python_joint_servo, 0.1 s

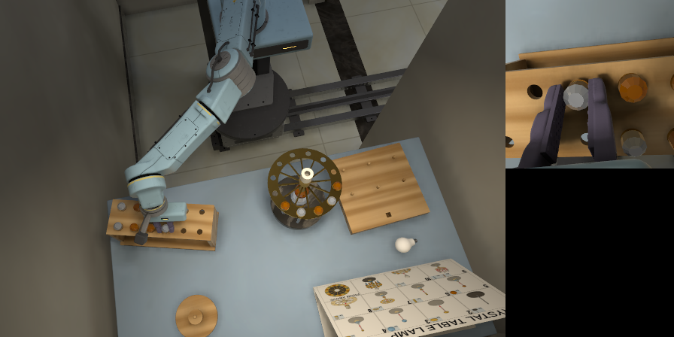R joints 10 76 -63 52 60 73 107, 731 -362 913, 40 -8 -92, -18 -98 1, 21. Torso joints 546. Base. Camera 996 -148 1947, -35 6 -94, 21 98 -2
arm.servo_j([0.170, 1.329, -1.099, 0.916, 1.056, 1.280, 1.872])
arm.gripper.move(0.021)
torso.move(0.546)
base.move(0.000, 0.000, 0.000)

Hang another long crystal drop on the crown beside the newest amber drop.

arm.servo_j([0.171, 1.295, -1.126, 0.897, 1.015, 1.337, 1.881])
arm.gripper.move(0.000)
